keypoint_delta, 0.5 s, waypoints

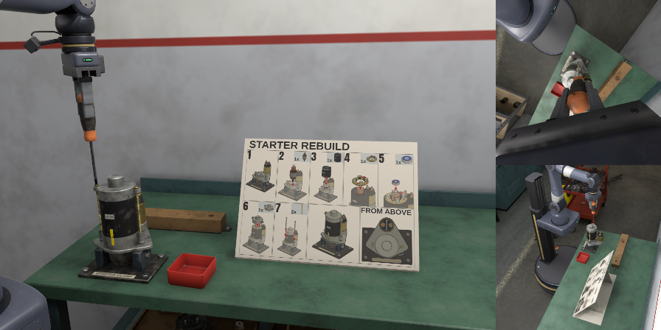R -346 127 901, 0 100 1, -58 -1 81, 31. Camera 495, -1 27 96, 100 2 0

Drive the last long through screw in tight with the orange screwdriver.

R499504504448500506554501494
